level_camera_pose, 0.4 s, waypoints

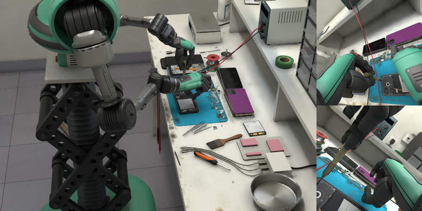R 161 1073 1592, 58 79 19, 75 -62 25, 15, tips 17 26 106, 17 68 108, 7 44 74, -10 40 66, -21 39 59. L 87 1005 1667, -1 100 1, -87 0 -49, 6, tips 15 -36 125, 24 -57 126, 6 -58 125, -10 -42 59, -22 -40 54. Base. Camera 1888, -1 58 81, 100 1 0
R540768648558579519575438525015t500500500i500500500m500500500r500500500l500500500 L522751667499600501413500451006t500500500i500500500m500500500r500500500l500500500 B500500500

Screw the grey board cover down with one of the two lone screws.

Rt500499500 L522751667497600500403497524000t500497499i500502500m500502499l501499499
